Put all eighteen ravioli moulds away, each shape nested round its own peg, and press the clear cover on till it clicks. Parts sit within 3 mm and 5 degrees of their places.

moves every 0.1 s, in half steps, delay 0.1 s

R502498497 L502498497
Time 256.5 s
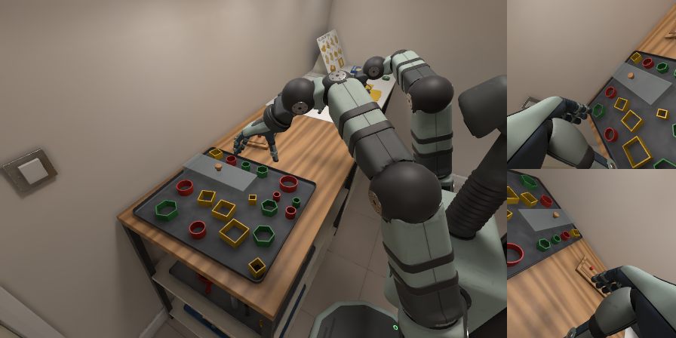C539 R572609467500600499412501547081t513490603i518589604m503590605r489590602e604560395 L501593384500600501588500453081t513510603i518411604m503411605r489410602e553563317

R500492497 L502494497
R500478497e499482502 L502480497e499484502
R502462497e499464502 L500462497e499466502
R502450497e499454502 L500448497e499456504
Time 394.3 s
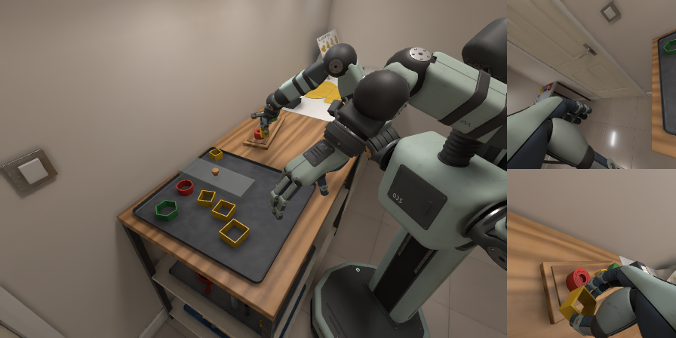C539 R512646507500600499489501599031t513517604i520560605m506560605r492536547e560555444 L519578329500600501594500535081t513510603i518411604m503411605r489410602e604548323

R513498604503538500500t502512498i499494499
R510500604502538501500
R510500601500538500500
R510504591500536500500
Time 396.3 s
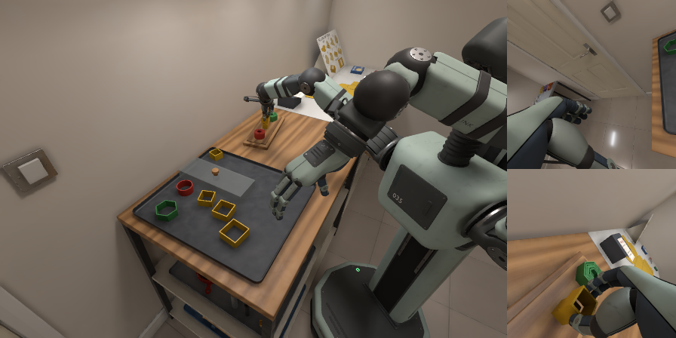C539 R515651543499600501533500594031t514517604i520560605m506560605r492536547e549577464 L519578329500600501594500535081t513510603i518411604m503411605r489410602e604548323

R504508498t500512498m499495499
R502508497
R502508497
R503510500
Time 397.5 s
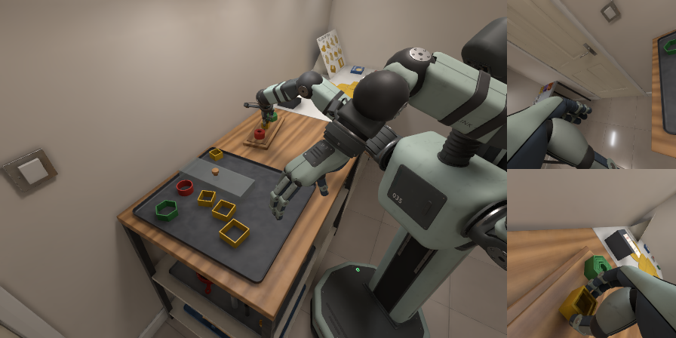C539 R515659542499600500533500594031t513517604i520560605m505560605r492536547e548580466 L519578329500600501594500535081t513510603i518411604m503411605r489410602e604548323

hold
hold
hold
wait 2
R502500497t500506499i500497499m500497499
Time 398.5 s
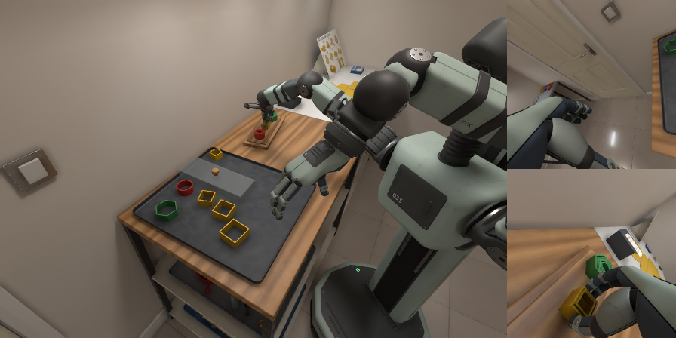C539 R515659542499600500533500595034t513515605i520561605m505561605r492536547e548580466 L519578329500600501594500535081t513510603i518411604m503411605r489410602e604548323

R503496500i500502500
R503480500t500495500i500505500m500505500
R504460498i500505500m500505500r500499504
R499444494502498501500t499498500r500499505
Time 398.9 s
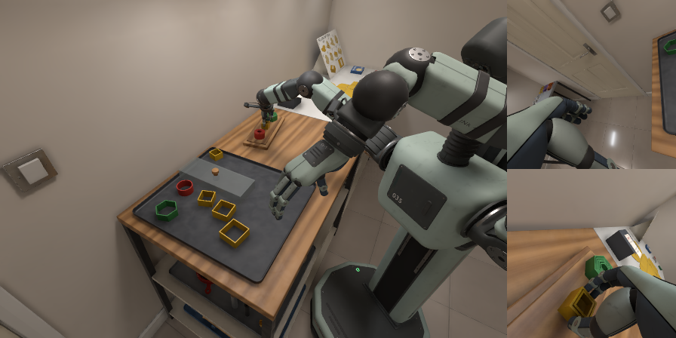C539 R515657543499600500533501595040t513512605i520565605m505565606r492536547e548580466 L518578329500600501594500535081t513510603i518411604m503411605r489410602e604548323

R494442488503492500500i500501500m500501500r500500505
R473456469500482500500t499498500i500503500m500503500r500499505
R454474452500474500500t500495500i500506500m500506500r500499504
R437486438500468500500t500495500
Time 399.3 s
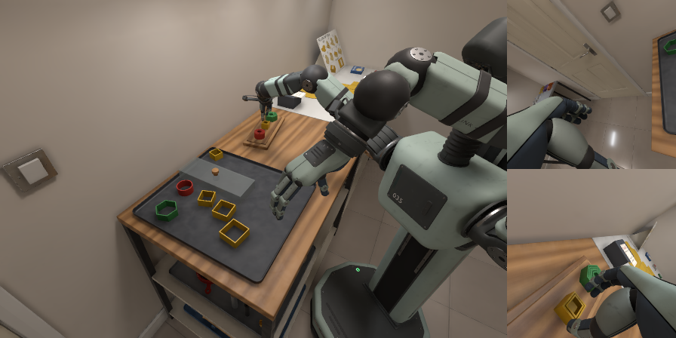C539 R510647537499600500521500598048t512509605i520569605m505569606r492534554e550572460 L519578329500600501594500535081t513510603i518411604m503411605r489410602e604548323

R428492429501466498500
R428496426500464500500
R428498426500464500500
R430498428500464500500
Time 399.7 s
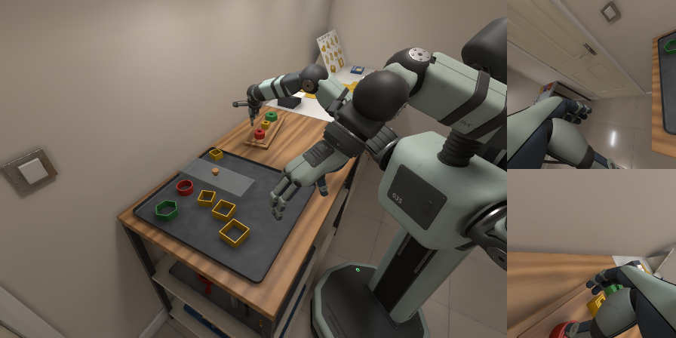C539 R494646522499600500496500600054t512506605i520573605m505573605r492534555e547570452 L518578329500600501594500535081t513510603i518411604m503411605r489410602e604548323

R427498428500464500500
R427498428500462500500
R427498428500462500500
R428498426500464500500
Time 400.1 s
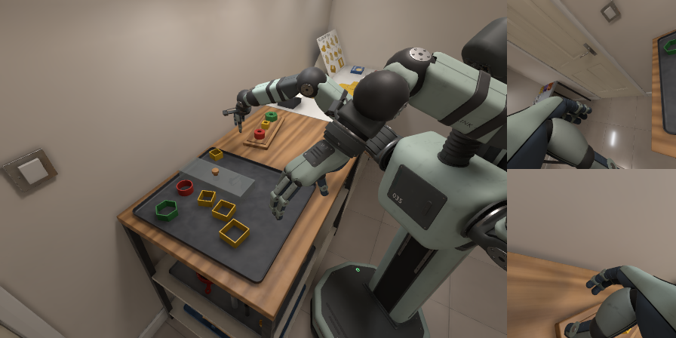C539 R480646509500600500473500596054t512506605i520573605m505573605r492534555e545571447 L519578329500600501594500535081t513510603i518411604m503411605r489410602e604548323

R428500426500464500500
R430508428500464500500
R432518432500464500500
R443534443500466500500
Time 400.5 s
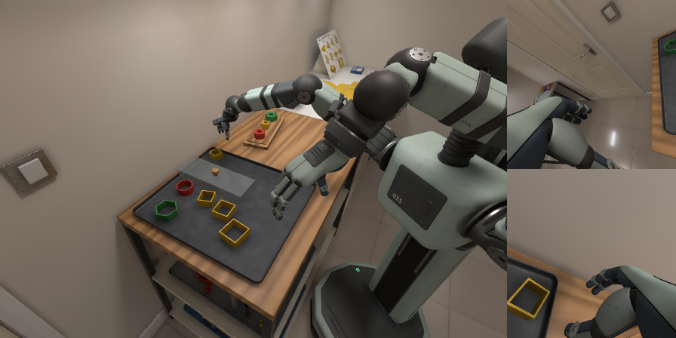C539 R463649492500600500446500584054t512506605i520573605m505573605r492534555e540576441 L519578329500600501594500535081t513510603i518411604m503411605r489410602e604548323

R459546458499472502500
R478548476499480502500
R491540488500486500500
R499522494500492500500
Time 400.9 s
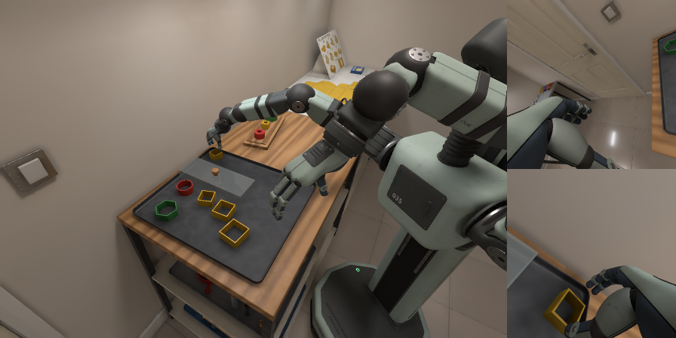C539 R457658486501600500433500574054t512506605i520573605m505573605r492534555e536582441 L518578329500600501594500535081t513510603i518411604m503411605r489410602e604548323

hold
R504498498
hold
hold
hold
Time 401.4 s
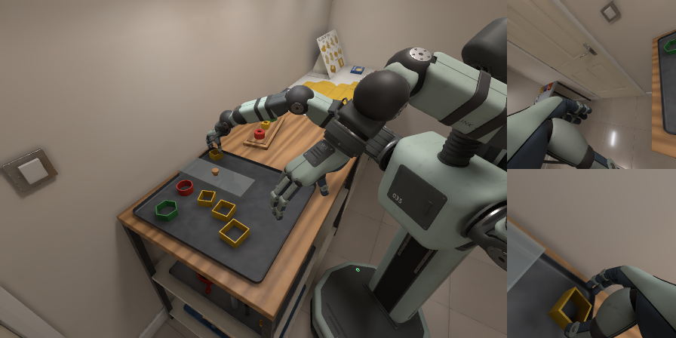C539 R457659486500600500432500574054t512506605i520573605m505573605r492534555e536583442 L519578329500600501594500535081t513510603i518411604m503411605r489410602e604548323

hold
R504496498
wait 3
R504510498
R506522499t500502500i500499500m500498500
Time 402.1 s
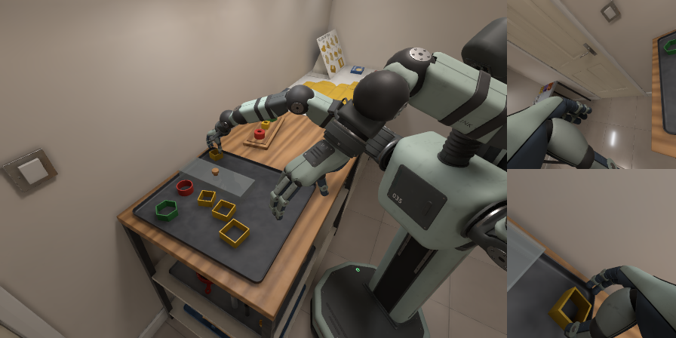C539 R457659486500600500432500574054t512506605i520573605m505573605r492534555e536582442 L519578329500600501594500535081t513510603i518411604m503411605r489410602e604548323

R504528501t500505500i500495500m500495500
R503524500
R504516498t500505500i500495500m500495500
Rt500504500i500495500m500495500
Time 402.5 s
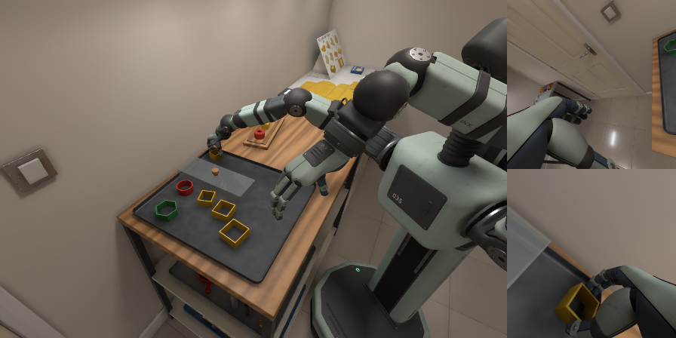C539 R457665486501600500432500574047t513510605i520569605m505569606r492534555e535585442 L519578329500600501594500535081t513510603i518411604m503411605r489410602e604548323

Rt500504500i500495500m500495500
Rt500499500i500495500m500499500
Rt500504499i500499499m500499499
Rt501509499i499498500m500497499r500500498
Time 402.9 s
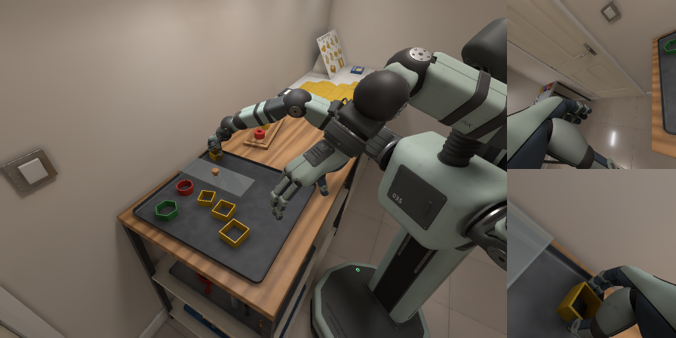C539 R457666486500600500432500574042t512510605i520564606m505565606r492534555e535586442 L519578329500600501594500535081t513510603i518411604m503411605r489410602e604548323

R501494498t501513498i499497499m500495498
R503478500i499495500r500500497
R503460500t501512498i500493499m500493498
R504442498t500511499m500493499r500500498
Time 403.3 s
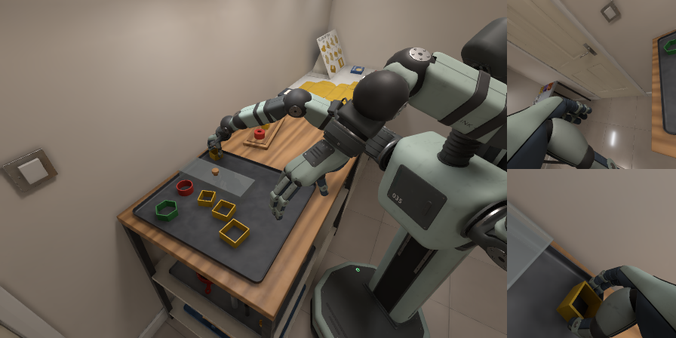C539 R457663486500600500432500574040t513513604i520565605m505565605r492534553e536584442 L518578329500600501594500535081t513510603i518411604m503411605r489410602e604548323

R507434501500502500500r500500498
R517430514500514500500r500500498
R535436530500526500500
R554454547500534500500t501513498r500500498
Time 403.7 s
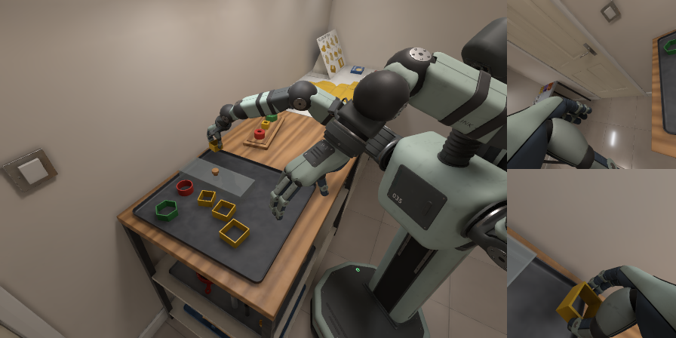C539 R459650488500600500437500578039t513512605i520564605m505564605r492534550e539576441 L519578329500600501594500535081t513510603i518411604m503411605r489410602e604548323

R568474563500538500500
R574488571500538500500
R578494573500538500500t501512498r500501499
R579498571500538500500e511494516
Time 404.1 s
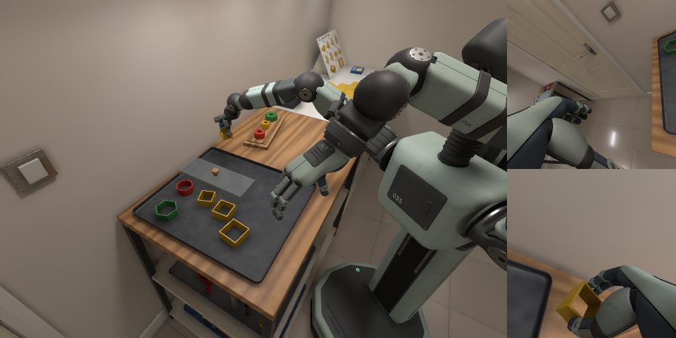C539 R472645501500600500460500592039t513513604i520564605m505564605r492534549e544572445 L519578329500600501594500535081t513510603i518411604m503411605r489410602e604548323

R577498570500540500500e506498518
R576496569502540501500r500501499
R577498570502538501500
R577500570500538500500
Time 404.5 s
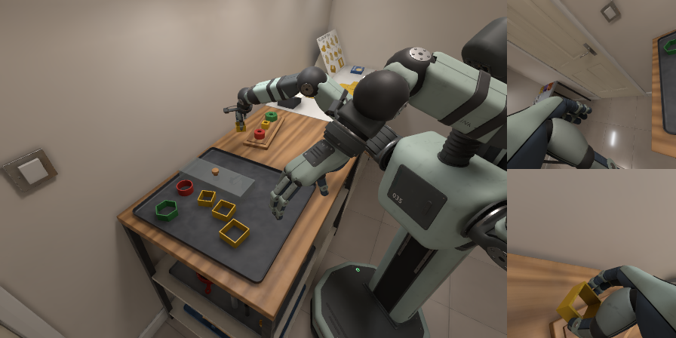C539 R488645516499600500487500599039t513512604i520564605m505564605r492535548e546570450 L519578329500600501594500535081t513510603i518411604m503411605r489410602e604548323

R577498570498538499500
R576500572501538498500
R574502571501538498500
R569506561500536500500
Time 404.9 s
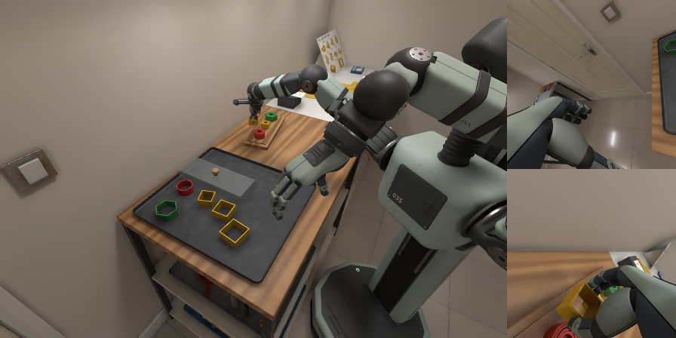C539 R503646532500600500515500599039t513512604i520564605m505564605r492536547e548573458 L519578329500600501594500535081t513510603i518411604m503411605r489410602e604548323

R559510554500530500500
R543516539502522501500
R530522523502516501500
R515514509
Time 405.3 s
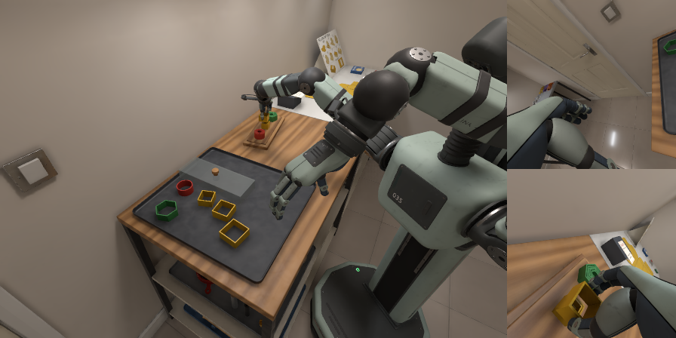C539 R514649542500600500534500594039t513512604i520564605m505564605r492536547e548577464 L519578329500600501594500535081t513510603i518411604m503411605r489410602e604548323

R508504503
hold
hold
R502498497
R502502497500498500500
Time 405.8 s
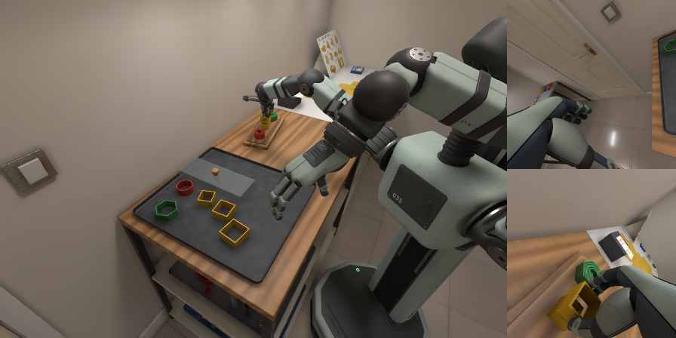C539 R515650543500600500536500593039t513512604i520564605m505564605r492536547e548578464 L519578329500600501594500535081t513510603i518411604m503411605r489410602e604548323

R502504497500496500500
R502506497
R502506497500498500500
R504508498
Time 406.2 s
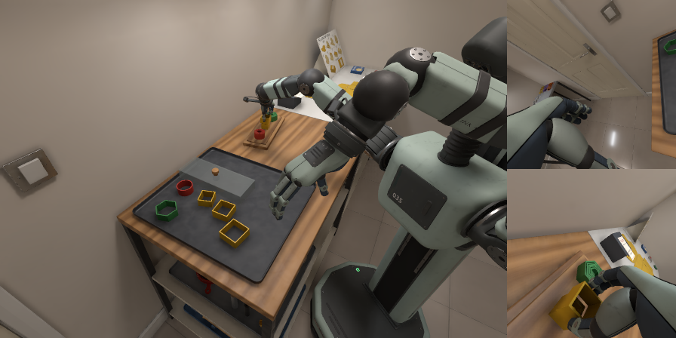C539 R515652543500600500534500594039t513512604i520564605m505564605r492536547e549578464 L519578329500600501594500535081t513510603i518411604m503411605r489410602e604548323

R504508498
R503508500
R501508498
R501508498
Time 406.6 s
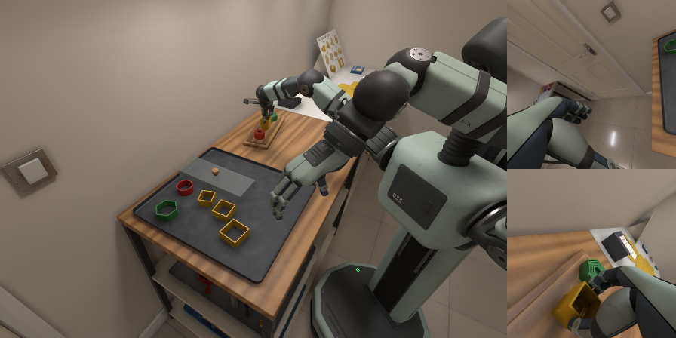C539 R515654543500600500534500594039t513512604i520564605m505564605r492536547e548578465 L519578329500600501594500535081t513510603i518411604m503411605r489410602e604548323

R504508498
R504508498
R504508498
R503508500
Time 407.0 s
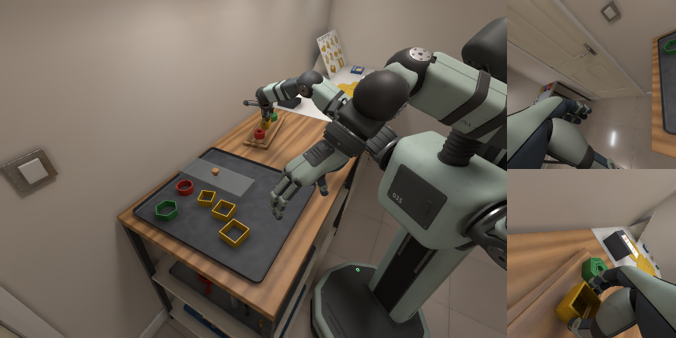C539 R515656543500600500534500594039t513512604i520564605m505564605r492536547e548579465 L519578329500600501594500535081t513510603i518411604m503411605r489410602e604548323

R503508500500502500500
R502508497
R502508497
R504506498
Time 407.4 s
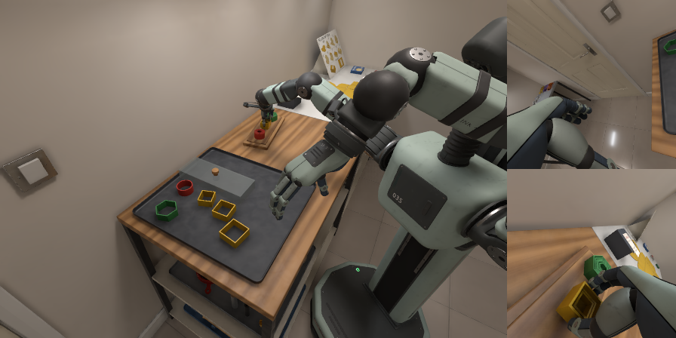C539 R515658542500600500535500594039t513512604i520564605m505564605r492536547e547581466 L519578329500600501594500535081t513510603i518411604m503411605r489410602e604548323

R503506500
hold
hold
hold
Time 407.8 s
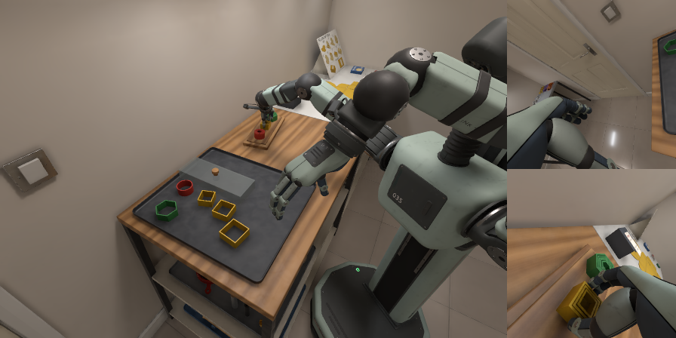C539 R515660543500600500535500594039t513512604i520564605m505564605r492536547e547582466 L519578329500600501594500535081t513510603i518411604m503411605r489410602e604548323

R504500498t500506500i500497500m500497500
Rt500499500i500499500m500499500
Ri500501500m500501500
hold
Rt500499500i500502500m500501500
R501496498m500502500
R503478500t500495500i500505500m500505500
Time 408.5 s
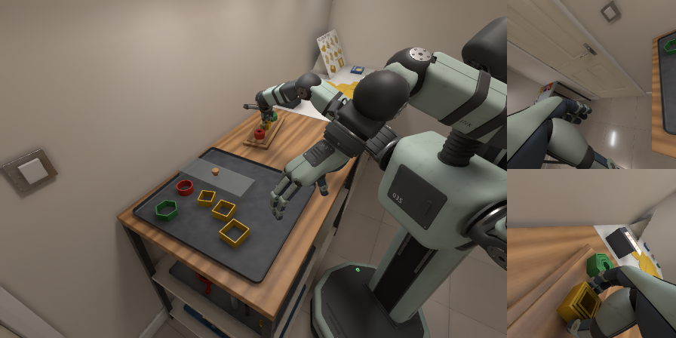C539 R515660542500600500535500594044t513510604i520566605m505566605r492536547e547582466 L519578329500600501594500535081t513510603i518411604m503411605r489410602e604548323

R502458497t500496500i500505500m500505500r500499504
R500442490500496500500t500498500m500504500
R495440481500490500500r500499505
R482454455500480500500t500497500i499504500m500504500r500499505
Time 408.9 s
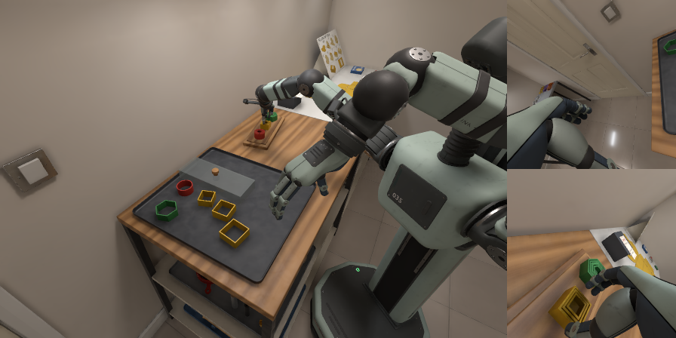C539 R514650541500600500532500595052t512507604i520571605m505571605r492535551e549576463 L519578329500600501594500535081t513510603i518411604m503411605r489410602e604548323

R470472428500472500500t500495500i499506500m500506500
R459486410500466500500t500495500
R456494400500462500500i500503500
R456498397500460500500
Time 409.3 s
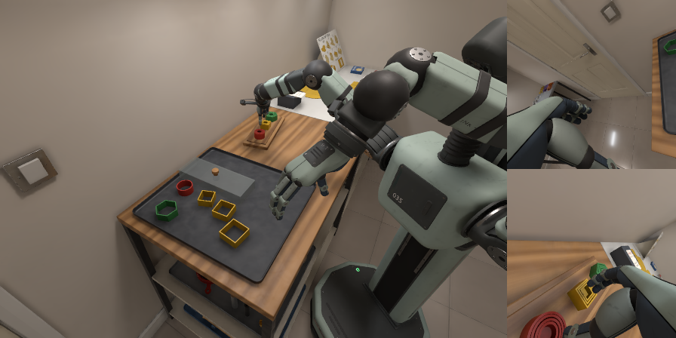C539 R508647526500600500512500599062t512502604i520577605m505577605r492534555e551568456 L519578329500600501594500535081t513510603i518411604m503411605r489410602e604548323

R455498399500460500500
R453498398500460500500
R454498396499462502500
R454496396499462502500
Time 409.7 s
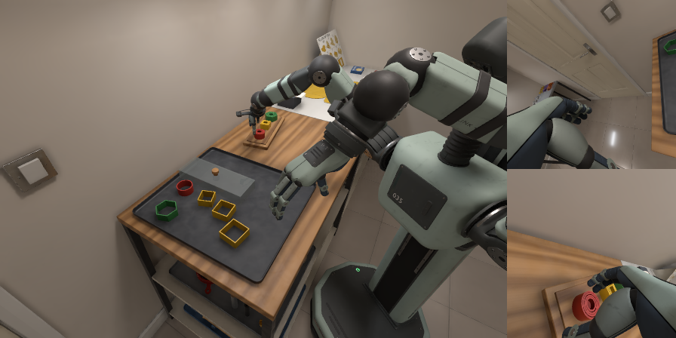C539 R496647502500600500480500598063t512502604i520577605m505577605r492534555e553560443 L519578329500600501594500535081t513510603i518411604m503411605r489410602e604548323

R453496398500460500500
R453498398500460500500
R456500397500460500500
R455498399500462500500
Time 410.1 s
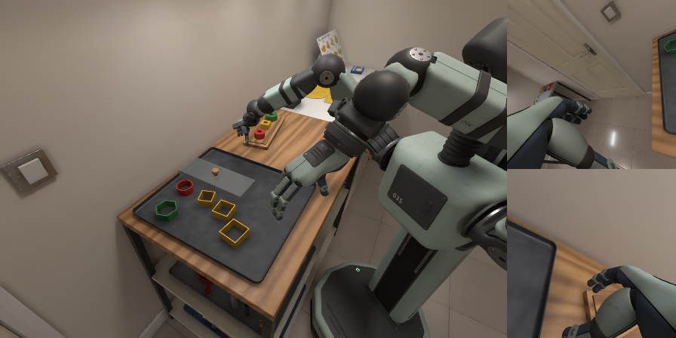C539 R486647481500600500453500588063t512502604i520577605m505577605r492534555e553558434 L519578329500600501594500535081t513510603i518411604m503411605r489410602e604548323

R453498398500462500500
R453496398500460500500
R454498396500460500500
R456498397500460500500
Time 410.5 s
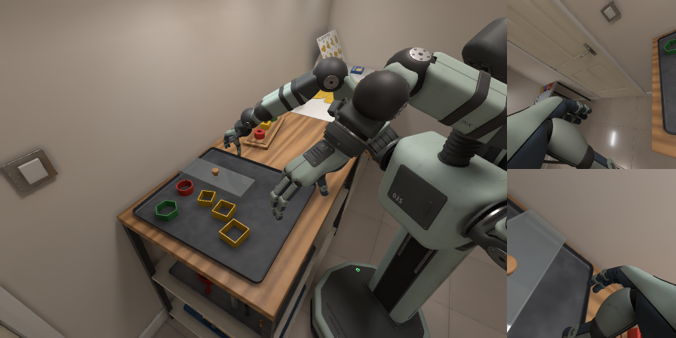C539 R477646462500600500433500574063t512502604i520577605m505577605r492534555e553558428 L519578329500600501594500535081t513510603i518411604m503411605r489410602e604548323

R455498399500460500500
R453496398499460502500
R454498396499460502500
R456504397500460500500
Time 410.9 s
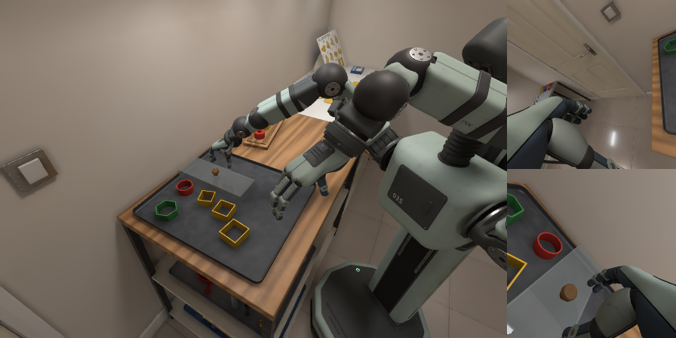C539 R466647438500600500412500548063t512502604i520577605m505577605r492534555e550561420 L519578329500600501594500535081t513510603i518411604m503411605r489410602e604548323

R456510400500462500500
R462524412500466500500
R468536430499470502500
R482542455499476502500
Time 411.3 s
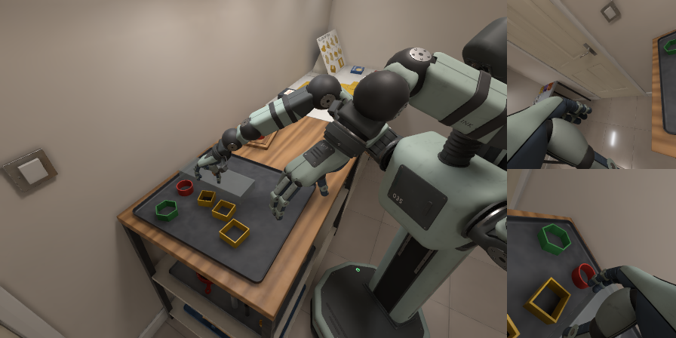C539 R458650421500600501404500527063t512502604i520577605m505577605r492534555e546566416 L519578329500600501594500535081t513510603i518411604m503411605r489410602e604548323

R493538479499484502500
R501524493500492500500
hold
hold
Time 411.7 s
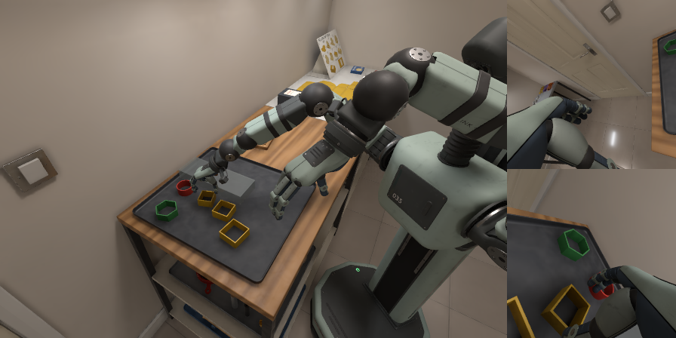C539 R456657417500600500402500517063t512502604i520577605m505577605r492534555e543571415 L519578329500600501594500535081t513510603i518411604m503411605r489410602e604548323

hold
R501500498
R501504498
R503516500
R503528500t500502500i500499500m500498500
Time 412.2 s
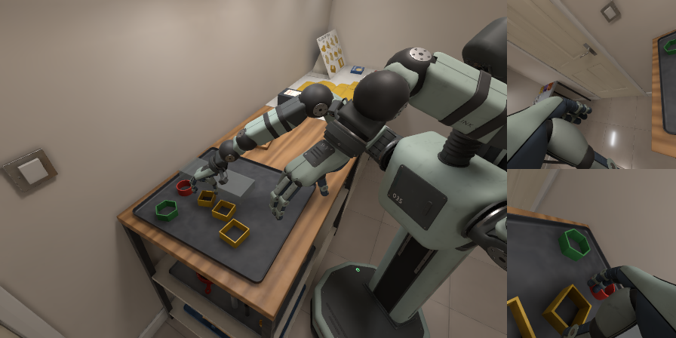C539 R456658417500600500402500517063t512502604i520577605m505577605r492534555e542572415 L519578329500600501594500535081t513510603i518411604m503411605r489410602e604548323

R503534500t500505500i500495500m500495500
R503530500t500505500
R503518500t500505500i500495500m500495500
Rt500505500i500495500m500495500
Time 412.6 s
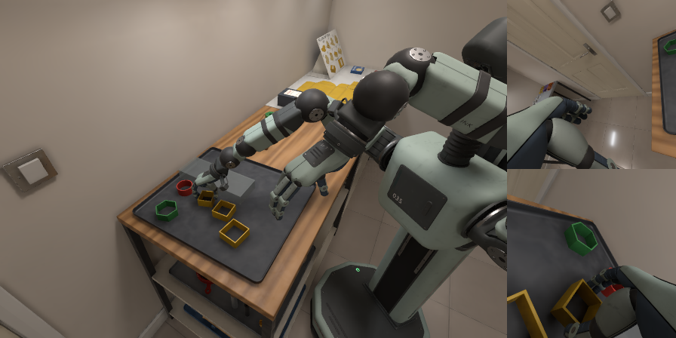C539 R456665417500600500402500518054t513506604i520573605m505573605r492534555e540575415 L518578329500600501594500535081t513510603i518411604m503411605r489410602e604548323

R503498500t500505500i500495500m500495500
Rt500499500i500495500m500498500
Rt500503500i500499500
Rt500509500i500498500m500497499r500500499
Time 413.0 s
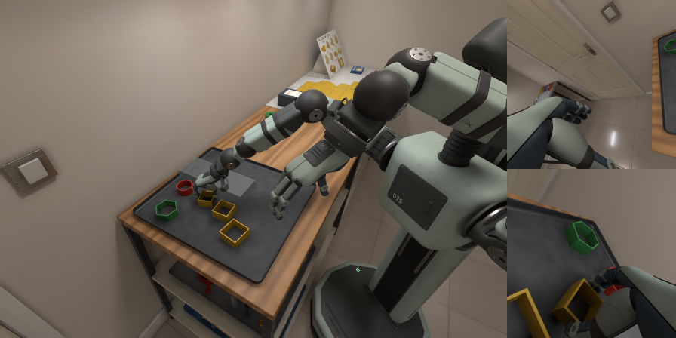C539 R456665417500600500402500518050t513506604i520569605m505569606r492534555e540576415 L519578329500600501594500535081t513510603i518411604m503411605r489410602e604548323

R503494500t501514499i500497500m500495499r500500497e499504494
R503480500i500496500e505496494
R502460497t501512499i500494500m500494499
R502442497m500493499r500500498
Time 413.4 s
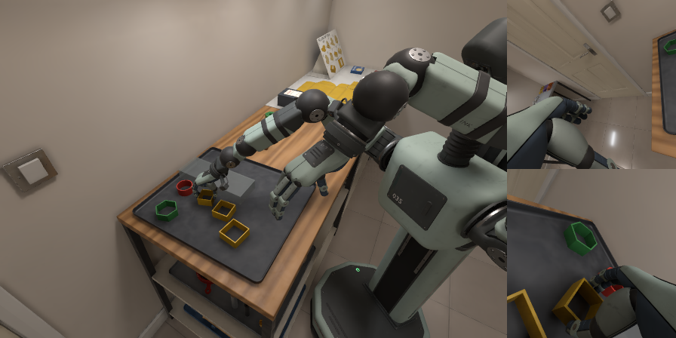C539 R456662417500600500402500518048t513509605i520570606m505570605r492534552e541574414 L518578329500600501594500535081t513510603i518411604m503411605r489410602e604548323

R506434502500502500500r500500498
R510426513500512500500
R517424531500524500500i499494499r500500498
R530438556500534500500
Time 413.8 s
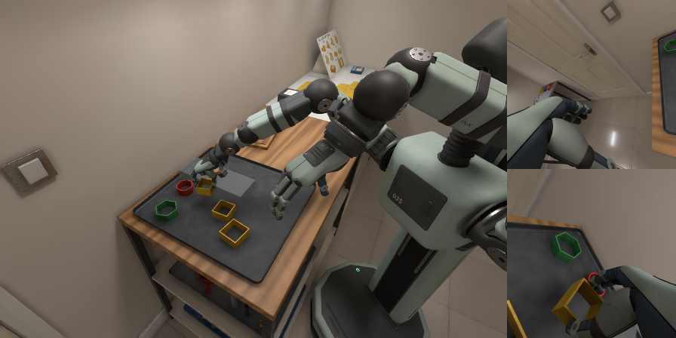C539 R457647420500600500403500526048t513509605i520569606m505569605r492534550e547566415 L519578329500600501594500535081t513510603i518411604m503411605r489410602e604548323

R541458580500536500500
R546478594500538500500m500494499r500501498
R548492598500538500500
R549498599500538500500
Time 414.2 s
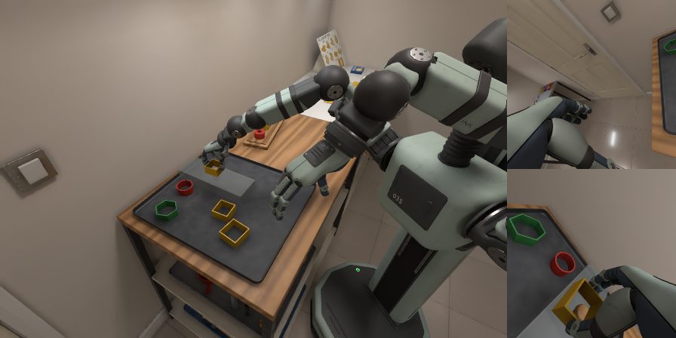C539 R466642438500600500414500551048t513509605i520569605m505569605r492535548e552560419 L519578329500600501594500535081t513510603i518411604m503411605r489410602e604548323

R549498596500536500500
R549498596500536500500r499501499
R549498599500538500500
R549496599500538500500
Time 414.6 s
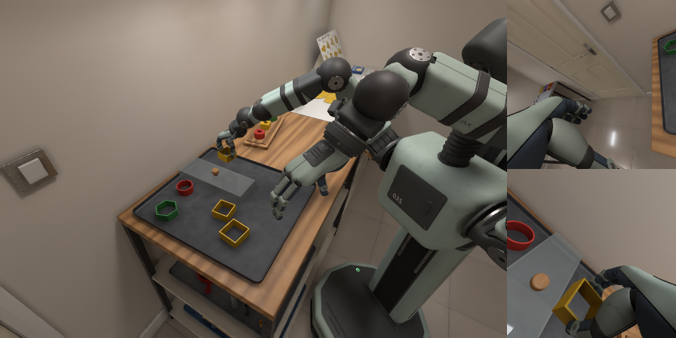C539 R475642459500600499430500572048t513509605i520569605m505569605r491536547e554557426 L519578329500600501594500535081t513510603i518411604m503411605r489410602e604548323

R549498596500538500500
R549498596500538500500
R549498596501538498500
R549498596501536498500
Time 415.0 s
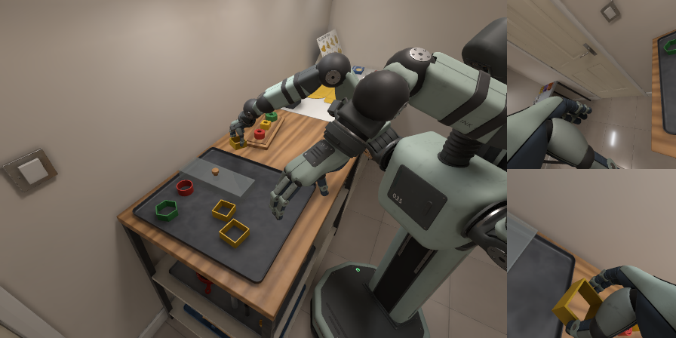C539 R485642480500600499453501588048t513509605i520569605m505569605r491536547e555557433 L519578329500600501594500535081t513510603i518411604m503411605r489410602e604548323

R549498596502536501500
R551498598502538501500
R551498598500538500500
R548498598500536500500
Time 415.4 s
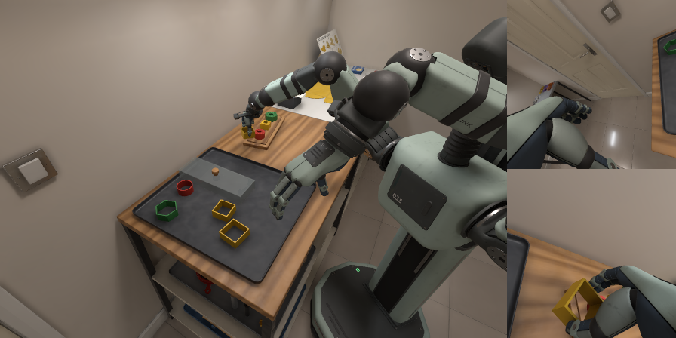C539 R495642501500600500478500598048t513509605i520569605m505569605r491536547e554559442 L519578329500600501594500535081t513510603i518411604m503411605r489410602e604548323

R549498596500536500500
R549498596500538500500
R549498596500538500500
R549502596501538498500
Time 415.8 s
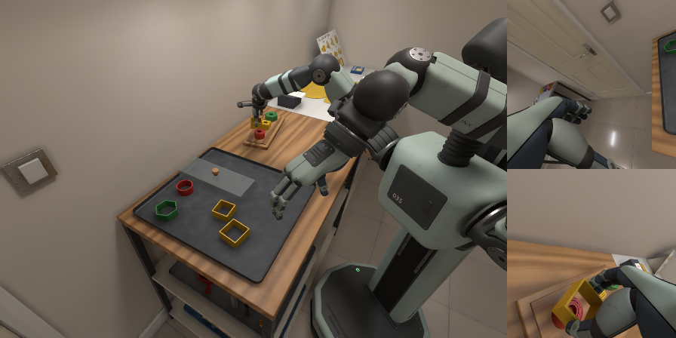C539 R505642521500600499505501600048t513509605i520569605m505569605r491536547e553564452 L519578329500600501594500535081t513510603i518411604m503411605r489410602e604548323

R549506594503536500500
R543514584502532501500
R536524571502528501500
R526532548500522500500
